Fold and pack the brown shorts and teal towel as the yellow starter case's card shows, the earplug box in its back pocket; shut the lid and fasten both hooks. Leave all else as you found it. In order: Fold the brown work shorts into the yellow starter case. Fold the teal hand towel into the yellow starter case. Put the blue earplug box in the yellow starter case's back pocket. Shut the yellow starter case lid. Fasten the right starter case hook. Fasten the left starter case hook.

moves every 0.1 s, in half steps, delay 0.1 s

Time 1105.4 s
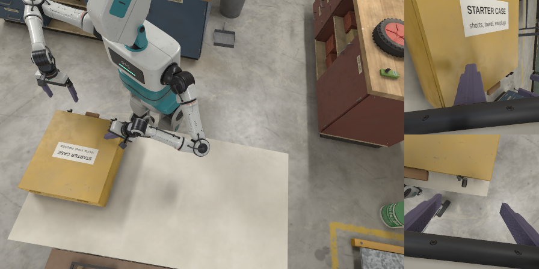C565 R348792426498599489401500516128e328718505 L407796376430571512430429512000e523778360

hold
R500500500
L500500500
hold
hold
hold
L498500501
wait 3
R496496501502500499500 L507494499499500498540
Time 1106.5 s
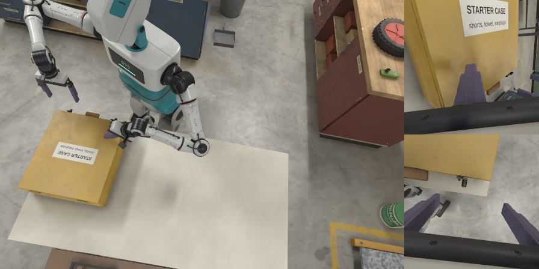C565 R348792426498599489401500516128e328718505 L407796376430571512430429512000e522778360

R490492503500500497500 L516488500500500497540
R481486503500500494500 L527480498499500496540
R477482504502500493500 L536474498499500493540
R471480504502500493500 L544468496499500493540
R467478505501500492500 L549464495499500493540
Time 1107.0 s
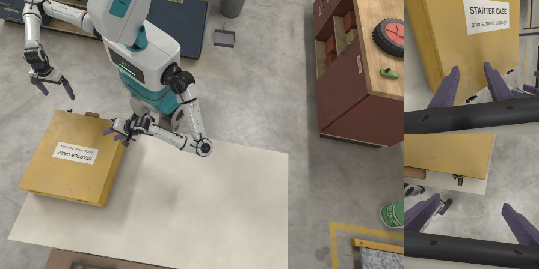C565 R344788427503600491401504516128e328718507 L414790375433574511427432512060e525775358

R467476505501500492500 L551462495499500490540
R467474505501500492500 L550462497499500490538
R464474504501500492500 L550462497498500491500
R466476506502500493500 L550464494498500491500
R470478505502500493500 L546468495499502493500
